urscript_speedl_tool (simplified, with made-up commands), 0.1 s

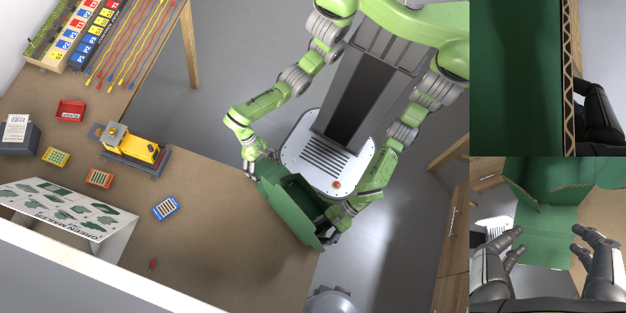R 135 1417 531, 42 82 -39, -68 0 -73, 78, tips 19 -47 147, 18 47 147, -18 47 147, -18 -47 147. L 303 1427 281, -60 64 -48, 62 0 -78, 4, tips 18 11 141, 18 -9 141, -18 -9 145, -18 10 146. Base. Camera 2281, 2 92 38, 100 -2 0

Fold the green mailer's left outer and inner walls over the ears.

right: speedl(in_tool([0.001, 0.004, 0.021, 0.00, 0.00, 0.00]), a=5)
right: rq_move(98)
right: set_thumb([0.000, 0.000, 0.000])
right: set_index([0.000, 0.000, 0.000])
right: set_middle([0.000, 0.000, 0.000])
right: set_ring([0.000, 0.000, 0.000])
left: speedl(in_tool([0.000, 0.000, 0.000, 0.00, 0.00, 0.00]), a=5)
left: rq_move(255)
left: set_thumb([0.000, 0.000, 0.000])
left: set_index([0.000, 0.000, 0.000])
left: set_middle([0.000, 0.000, 0.000])
left: set_ring([0.000, 0.000, 0.000])
set_base([0.000, 0.000, 0.00])
